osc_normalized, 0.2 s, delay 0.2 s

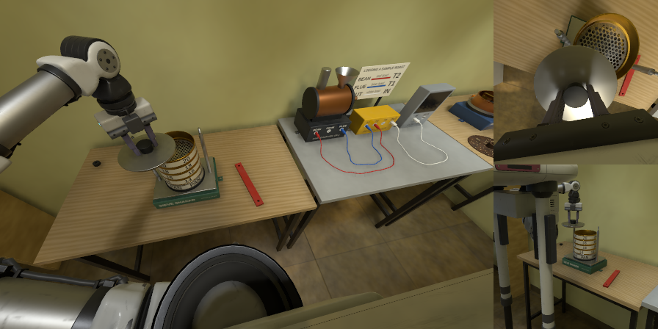R 656 191 327, 0 1 -100, 55 -83 0, 40. Base. Camera 245 -16 675, 63 -13 -77, -20 -98 0

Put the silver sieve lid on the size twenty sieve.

[0.201, -0.066, -0.118, -0.001, 0.009, -0.048, 0.98, 0.000, 0.000, 0.000]
